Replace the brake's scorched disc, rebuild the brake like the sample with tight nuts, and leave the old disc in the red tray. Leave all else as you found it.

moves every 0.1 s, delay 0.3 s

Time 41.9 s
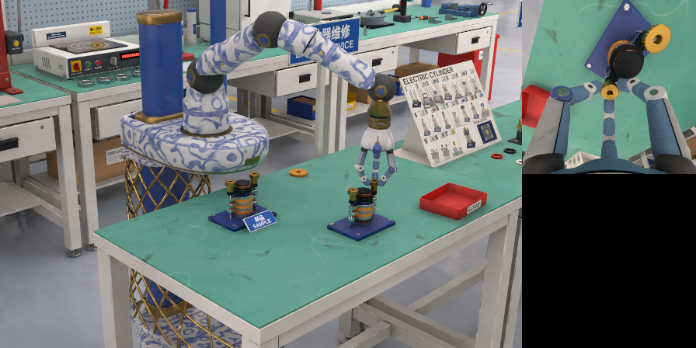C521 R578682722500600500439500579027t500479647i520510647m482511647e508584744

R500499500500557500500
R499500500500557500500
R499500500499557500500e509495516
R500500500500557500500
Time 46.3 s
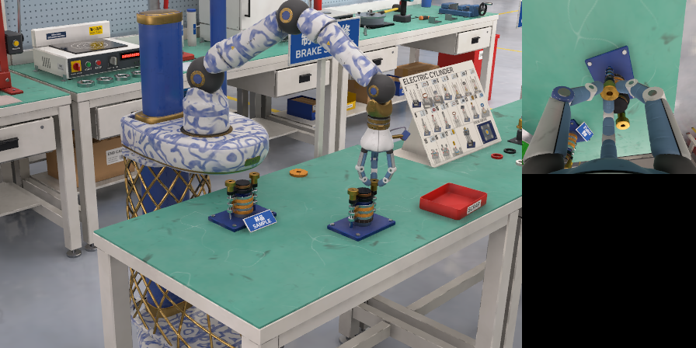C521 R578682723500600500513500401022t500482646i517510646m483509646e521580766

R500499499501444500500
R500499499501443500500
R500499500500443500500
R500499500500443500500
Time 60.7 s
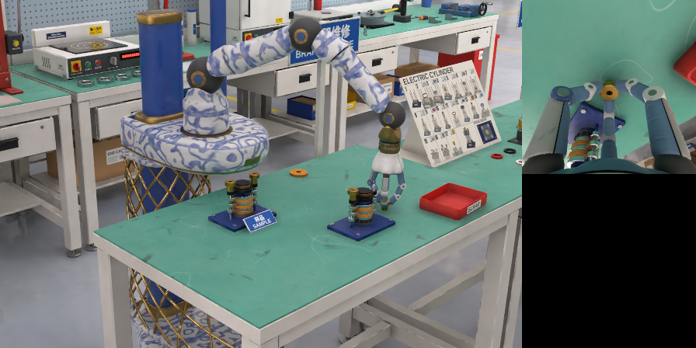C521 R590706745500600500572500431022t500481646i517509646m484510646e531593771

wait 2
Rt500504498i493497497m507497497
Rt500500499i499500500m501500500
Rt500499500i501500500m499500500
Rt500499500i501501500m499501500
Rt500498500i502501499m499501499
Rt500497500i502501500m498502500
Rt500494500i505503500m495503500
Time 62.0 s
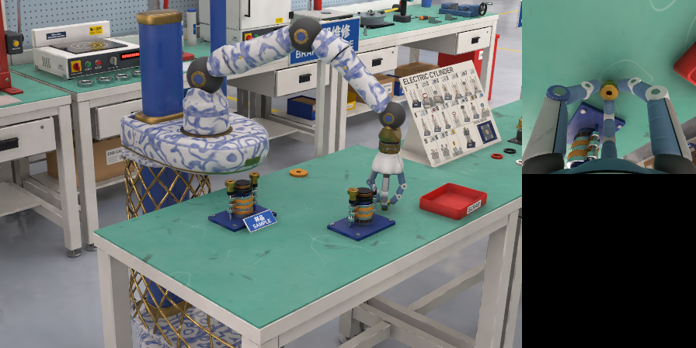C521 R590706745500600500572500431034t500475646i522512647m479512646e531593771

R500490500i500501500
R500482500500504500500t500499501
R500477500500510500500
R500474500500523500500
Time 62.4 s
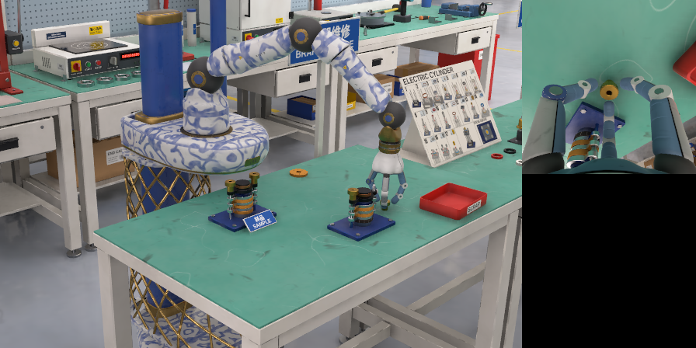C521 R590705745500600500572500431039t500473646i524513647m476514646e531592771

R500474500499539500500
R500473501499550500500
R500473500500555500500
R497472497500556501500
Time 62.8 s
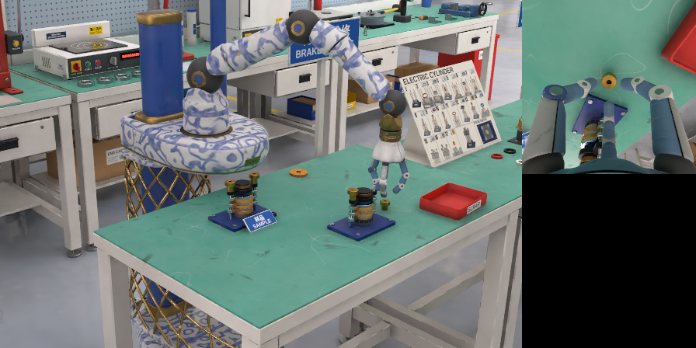C521 R590694745500600500551500414040t500472647i524514647m476514646e529586775

R494469492500557501500
R487472483500558500500
R479481472500557500500
R474490465500557501500
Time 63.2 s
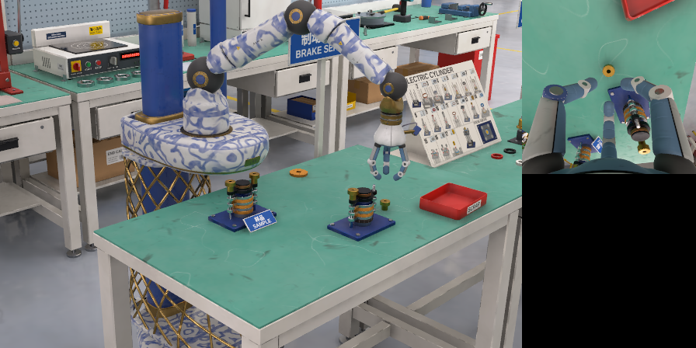C521 R589682744500600500470500405040t500472647i524514647m476514646e527581782

R472496463500557501500
R471499463499557500500
R471500463499556501500
R472500462500557501500
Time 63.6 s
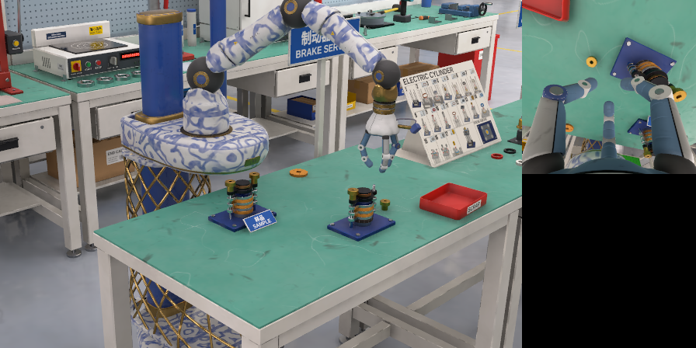C521 R580675731500600501407500463040t500472647i524514647m476514646e525578780

R474501465500556500500
R478501472499547500500
R486502483499532501500
R494502491500518501500e505507499
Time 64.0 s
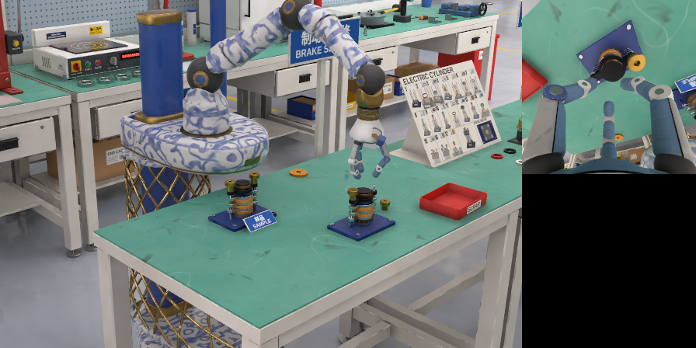C521 R567675714500600501412500547040t500472647i524514647m476514646e525581776

R498501496500508500500
R499501499500503500500
hold
hold
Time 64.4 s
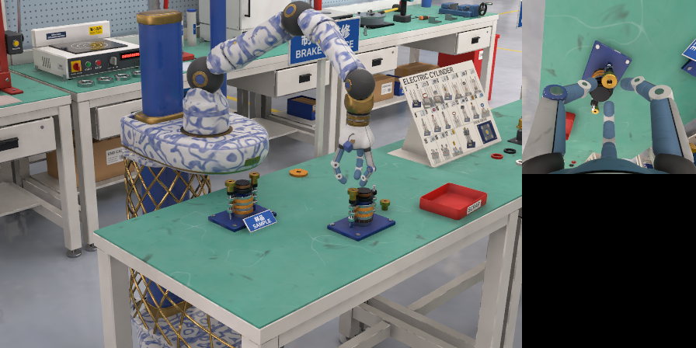C521 R562675707500600500440500580040t500472647i524514647m476514646e527583774

hold
R500503500
R500508500
R500512500
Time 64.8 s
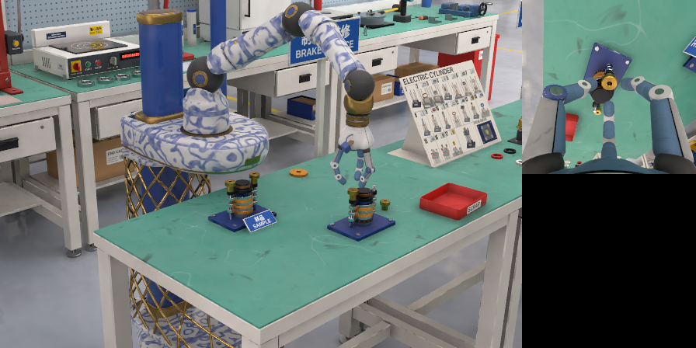C521 R562676707500600500441500581040t500472647i524514647m476514646e527583774

R500513500t500504500i498498500m502499500
R500511500t500506500i496497500m504498500
R499507500t500506500
R499503500t500506500i496498500m504498500
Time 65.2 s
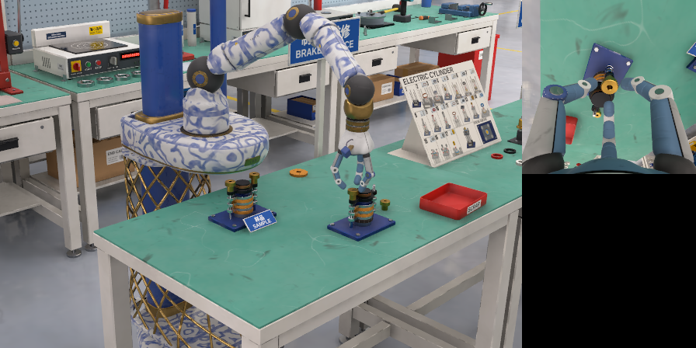C521 R562680707500600500441500581039t500473647i524514647m476514646e528585774

R500501500t500506500i495498500m504498500
Rt500506500i496498500m504498500
Rt500500499i499500500m504498500
Rm501499500
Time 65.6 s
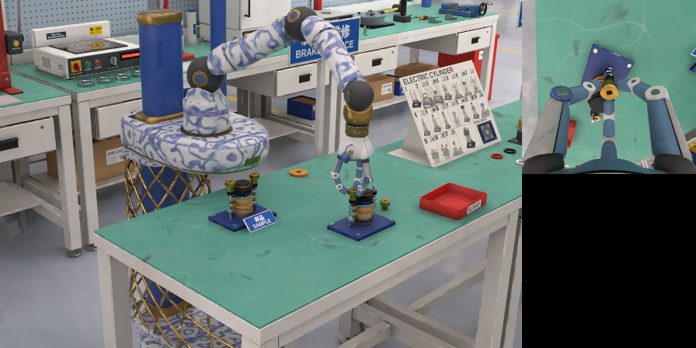C521 R562682707500600500441500581027t500480647i519511647m481511646e528586773

Rt500511496i489493495m509495496
R500500500500496500500t500518492i480488489m517490490
R500500500500475500500t500518492i480488489m518490490
R500499501500454500500t500518492i480487488m519489489
R500499501500445500500
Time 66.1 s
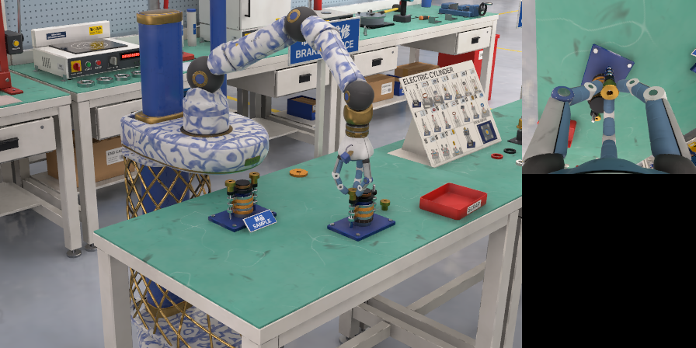C521 R562682707500600500439500579022t500482647i517511647m484510646e528586773

R500499501500442500500t500519490i478485486m521488487
R499499501500441499500t500517491i482482487m521493488
R499499501501442499500t500516492i484479488m522499490
R498499500501442500500t500518490i485474486m525501488
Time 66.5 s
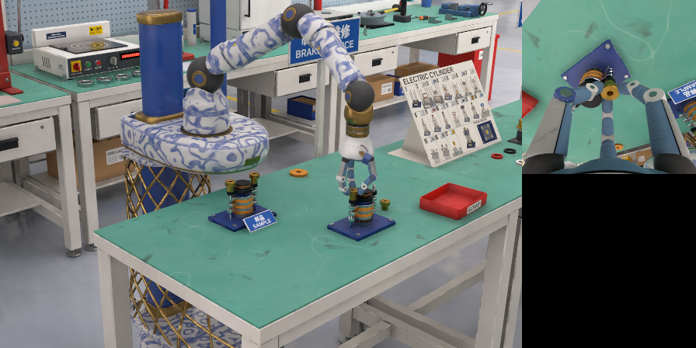C521 R562683707500600500401500513021t500483647i514515646m482504645e525583769

R499498499500442500500t500520489i484470483m525502488
R499498498500442499500t500521488i486466483m525505488
R501498497500442499500i489463483m522509491
R502498497500441499500t499521488i490462482m522511492
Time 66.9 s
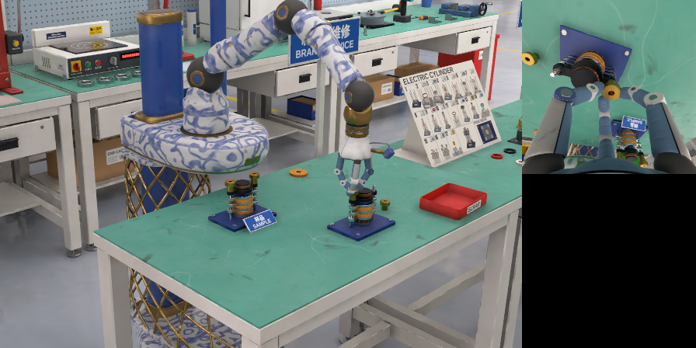C521 R561683708499600500427500432018t500485646i508521645m487497642e520579765

R503498498500442500500t499520489m522512492
R504498498500443500500m522512492
R505499500501442499500
R506499502501441499500
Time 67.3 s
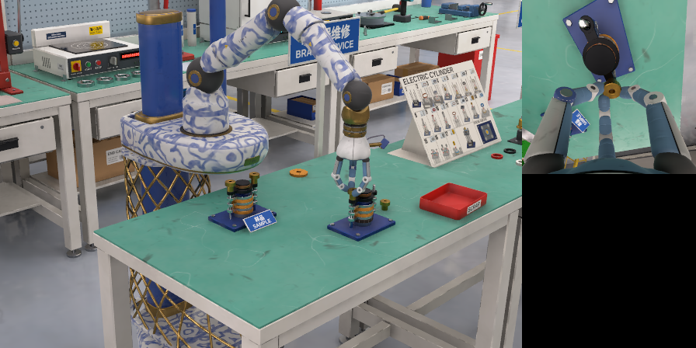C521 R560683707499600500506500400017t500484646i513518646m488500642e515577759

R506499504501442500500t499521488m518507493
R505500505501442500500
R504500506502443500500i471480482m515491489
R503500507502443500500
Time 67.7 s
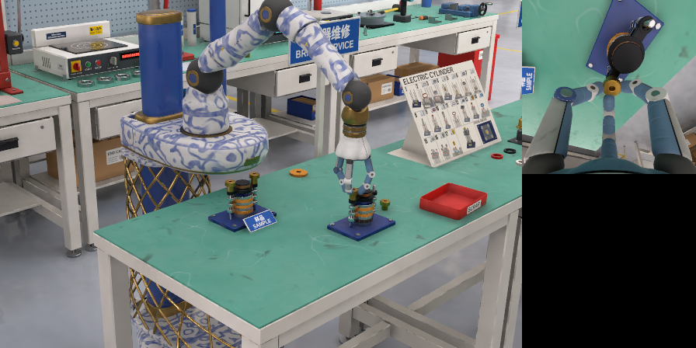C521 R560682705500600499581500442018t500484646i520515647m492505642e510577754

R502500508502441501500e493502492
R501500507501442501500i480475484m520497489
R500500505501442500500i487472486m523499488
R499499505501443500500i489471487m524501488
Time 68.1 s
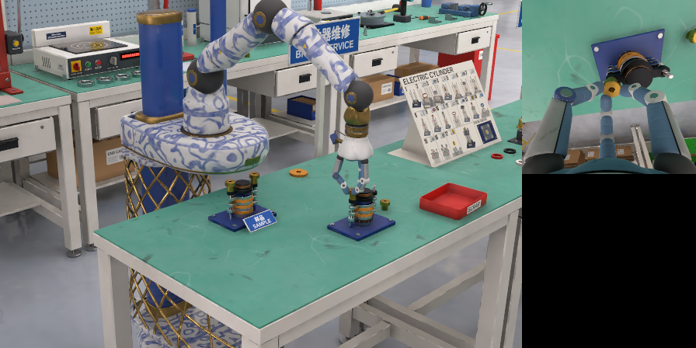C521 R562682706500600499597500525018t500484646i509519645m487499642e506577749

R498499504501443501500
R498500504501442501500t499522488i489469486m524502488
R496500503501443501500
R496500502501443501500t499522488i488468485m524502488
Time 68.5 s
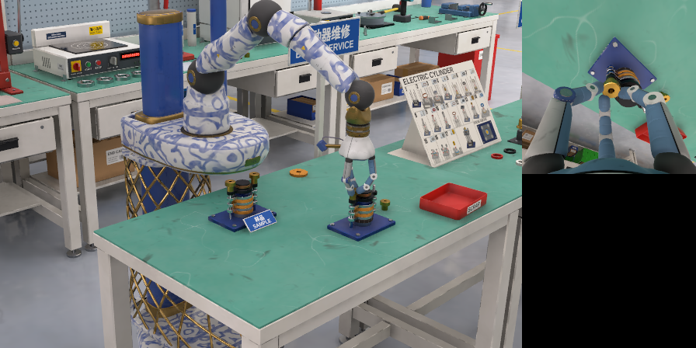C521 R563682707501600499541501591018t500483646i510518646m487499642e502579744

R495500501501443501500t499517491i487476488m517498491
R495500499501443501500t500506498i494492497m505500498
R495500498500450501500t500499500i498501499m498499500
R496500497500491500500t500499500i499501500m498500500
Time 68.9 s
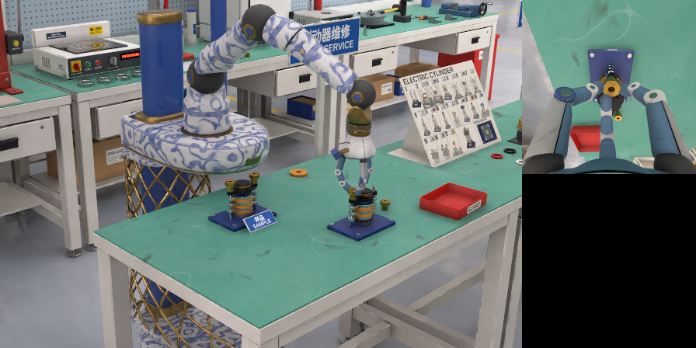C521 R563682708501600500456500590017t500483646i515517647m490501642e498581739

R497500497500532500500t500498500i502500500m499501500
R498500498500551500500t500498499i503500500m500502499
R498501499500555501500t500495499i506501500m498504500
R498501499500556501500t500493499i506498500m495507501
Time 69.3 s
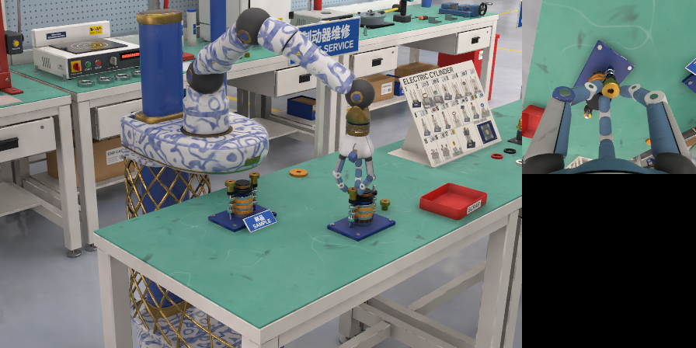C521 R562682708501600500441500580024t500480647i513519647m484502643e496581738

R499500499499555500500i506496500m494509503
R499500500499555500500t500498500i504495500m494509503
R499500500500555500500m498505502
R499500500500554500500i501498500m500501501
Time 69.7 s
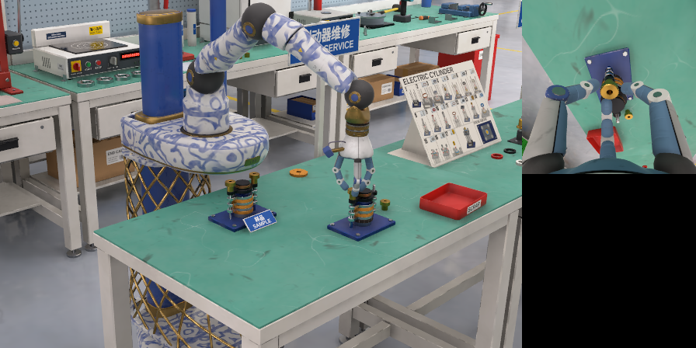C521 R562682707500600500520500598034t500474646i520517647m479509645e500579743

R500500500500553501500i501499500m501499500
R500500501500553501500i501499500
R500500500500554500500
R499499500500554500500
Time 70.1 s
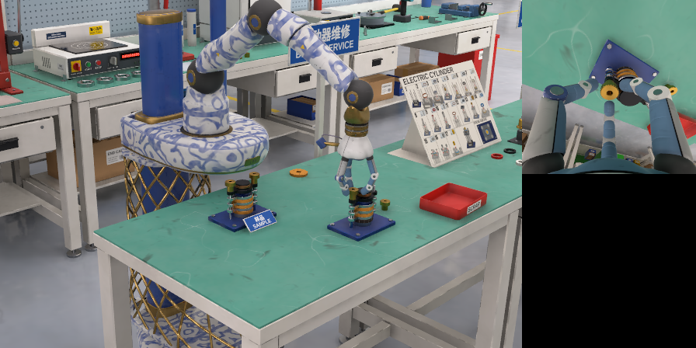C521 R562682707500600500586500551037t500474646i522514647m477514647e504577748

R499499501500553500500
R500500501499554500500
R500500500499553500500
R500500500500554500500
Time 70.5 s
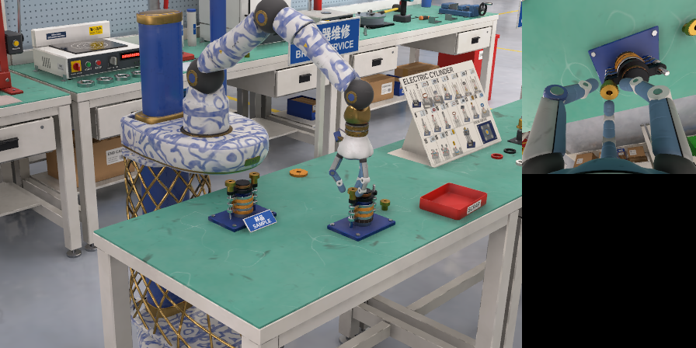C521 R561682707500600500596500471037t500474646i523513647m477513647e508577752

R500500500500553500500
R500500501500555500500
R501500501500555500500
R501500500500553500500
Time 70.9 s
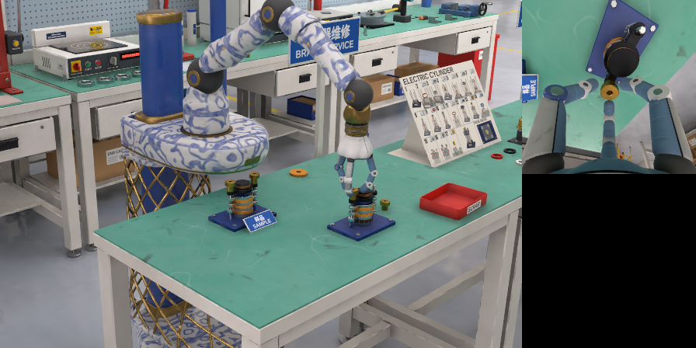C521 R561682707500600500544500410037t500474646i523513647m477513647e513577757

R500499500500554501500
R500499500500555501500
R500500500499554500500
R500500500499554500500
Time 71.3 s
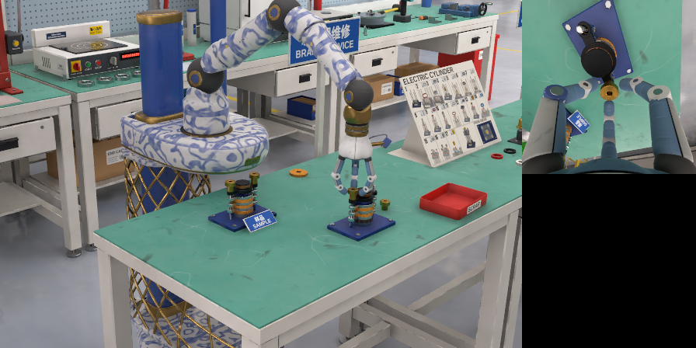C521 R562682707500600501463501407037t500474646i523513647m477513647e517578762

R500500500500553500500
R500500500500555501500
R500500500500554501500t500502500i498499500m502499500e513509513
R500500500499553500500t500504500i496497500m504497500
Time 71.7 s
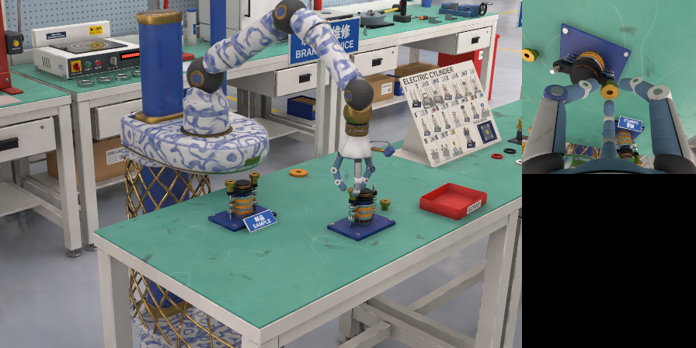C521 R562682707500600500406500465037t500474646i523513647m477513647e521580766

R500500500499554500500t500504500
R500500499500554500500t500504500i496497500m504497500
R500500500500550500500t500504500i495498500m504498500
R500500500500531501500t500504500i499500500m505498500
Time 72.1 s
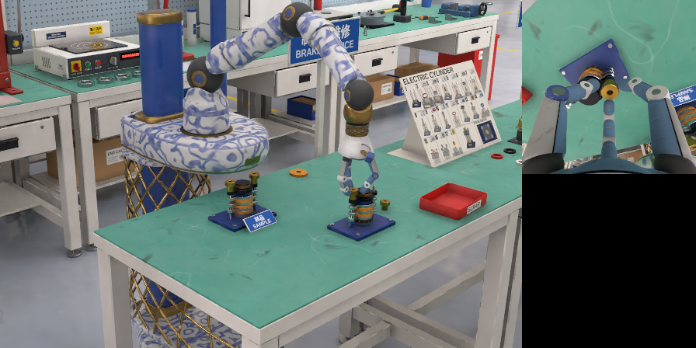C521 R562682707500600500411500545030t500477646i520511647m480511647e526584772

R500500500500511501500t500504501m501500500
R500500500500502500500t500504498i492496496m505497497
Rt500509495i483491492m513491493
R500500500500496500500t500513492i479489488m518488489
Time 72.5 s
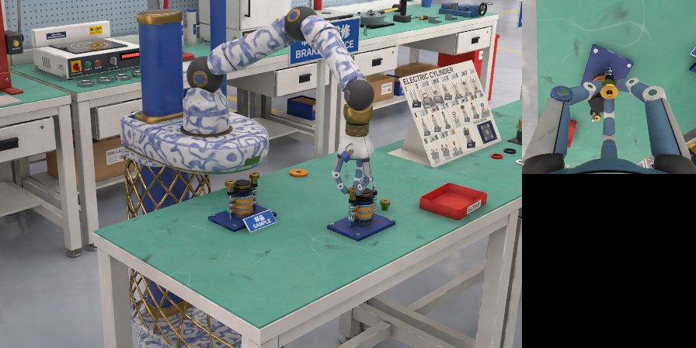C521 R562682707500600500442500582025t500481647i519510647m483510647e529586774

R500500500500477500500t500512494i482490490m516490491
R500499500500456500500t500511495i483491491m515492492
R500499500500448500500i484490491
R500499500501447499500t500512494i482489490m517491490
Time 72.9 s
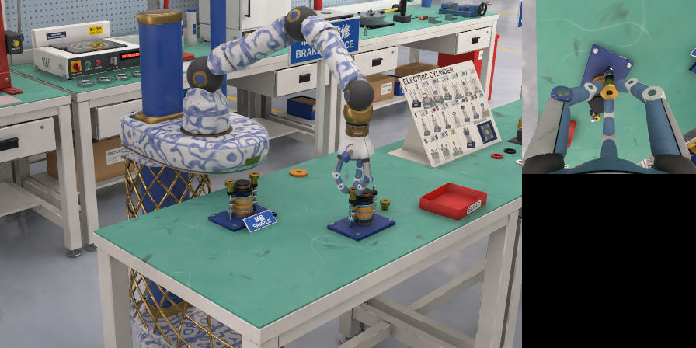C521 R562682707500600500431500572022t500482646i517510646m484509646e528585773

R500499501501445499500t500513493i481488489m519490489
R500499501500446500500t500514493i480488489
R500499501500446500500i481488489
R500499500500446499500t500513494
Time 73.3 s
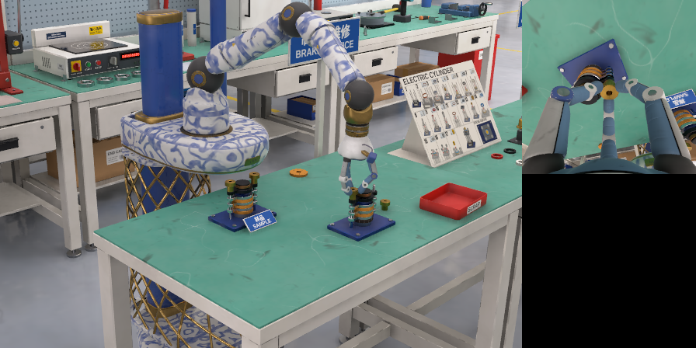C521 R562682707500600500400500499021t500482645i517510646m484509646e524582768

R500499500501447499500
R500499501501446500500
R500499501500446500500
R500499501500446499500
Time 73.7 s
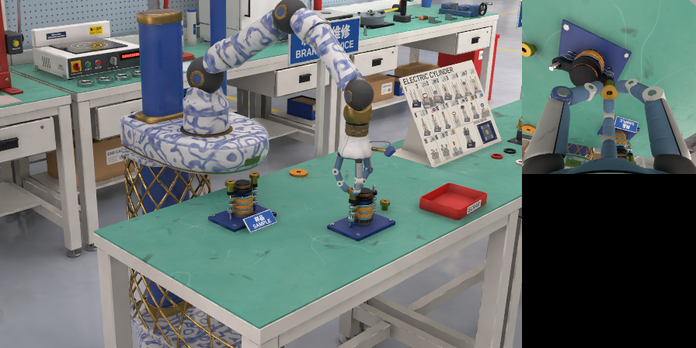C521 R562682707500600500433500425021t500482645i517509646m484509646e519579764

R500499500501446500500
R500499500501446500500
R500499501501446500500
R499499500500445500500i482488490m519491490
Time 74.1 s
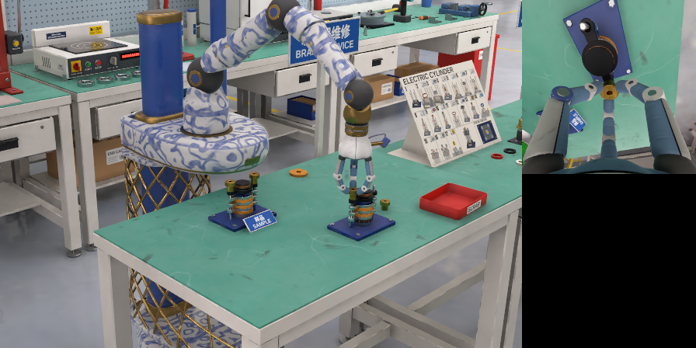C521 R562682707500600500510500400021t500482646i517509646m484509646e515577759

R500499500500446500500
R500499500501446500500
R500499500501446500500
R499499500501447500500
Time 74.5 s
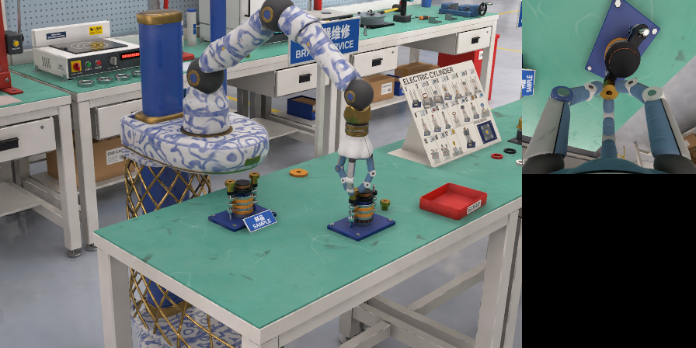C521 R562682707500600499580500440021t500481646i517509646m484509646e510576754

R499499500500446500500
R500499500500446500500
R500499500500446500500e493502492
R500499500501446500500
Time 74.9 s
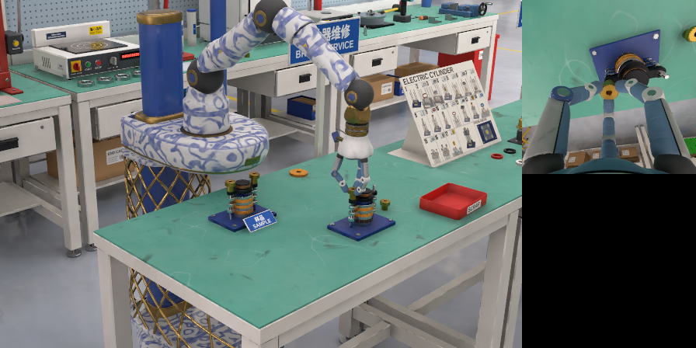C521 R562682707500600500598500519021t500481646i517509646m484509646e506577749

R500499500501447500500
R500499500500447500500
R500499500500447500500
R500499500500446500500
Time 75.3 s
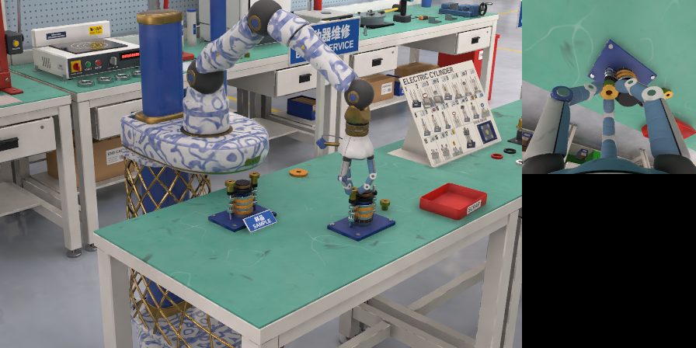C521 R562682707500600500552500585021t500481646i517509647m484509646e502578745

R500499500500446500500
R500499500500445500500t500510495i486490492m514493493
R500499500501445500500t500504499i495497498m505497498
R500499500501453500500t500499500i501500500m499500500
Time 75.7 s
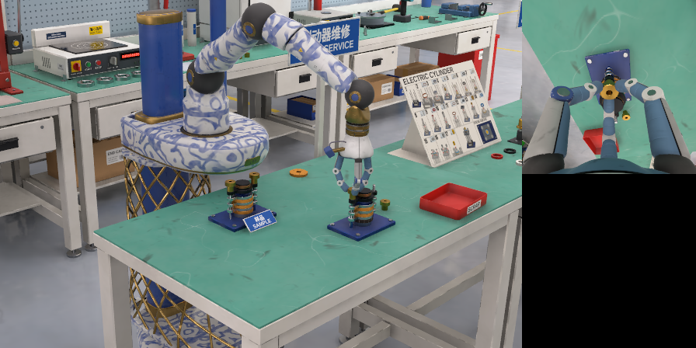C521 R562682707500600500473500596021t500481646i517509647m484509646e498580740

R500500500500492499500t500499500i501501500m499501500
R500500500499534499500t500498500i502500500m499501500
R500501500500551500500t500498500i502501500m499501500
R500501500500554500500t500495500i504503500m496502500
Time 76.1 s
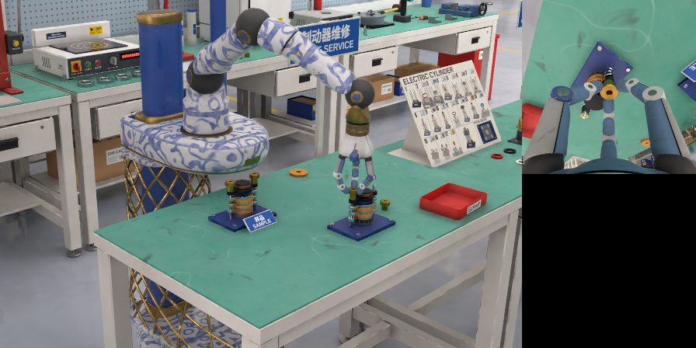C521 R562682707500600500428500569025t500480646i518510647m482510647e495582737

R500500500500554500500
R499500500500555500500
R499500500500554501500i501501500
R500499500500554501500
